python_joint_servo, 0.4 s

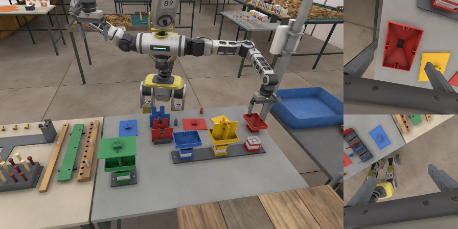R joints 167 56 -124 100 -46 116 -138, 301 -300 1317, 0 0 -100, 0 -100 0, 110. L joints 89 100 -101 84 92 -78 1, 280 615 942, -1 -1 -100, 31 -95 1, 108. Torso joints 461. Base. Camera 1296 199 1651, -79 -8 -61, -12 99 3
right.servo_j([2.907, 0.974, -2.164, 1.747, -0.794, 2.017, -2.407])
right.gripper.move(0.110)
left.servo_j([1.550, 1.749, -1.767, 1.467, 1.606, -1.364, 0.024])
left.gripper.move(0.108)
torso.move(0.461)
base.move(0.000, 0.000, 0.000)

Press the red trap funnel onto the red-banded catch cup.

left.servo_j([1.487, 1.710, -1.856, 1.431, 1.646, -1.215, 0.016])
